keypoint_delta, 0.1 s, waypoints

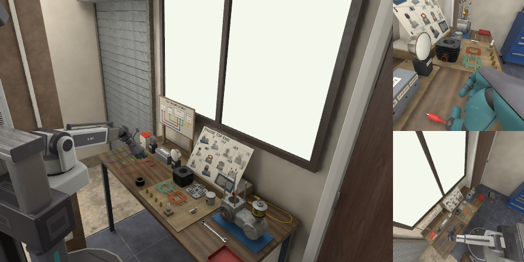R -317 869 1497, 39 86 32, 56 5 -83, 6, tips 18 30 104, 18 65 105, 6 36 87, -9 31 78, -18 32 71. Base. Camera 1729, 2 40 91, 100 -4 0

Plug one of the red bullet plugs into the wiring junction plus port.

R506524505497499505502500498t499499500i500500500m500500500r500500500l501500500 B500500500
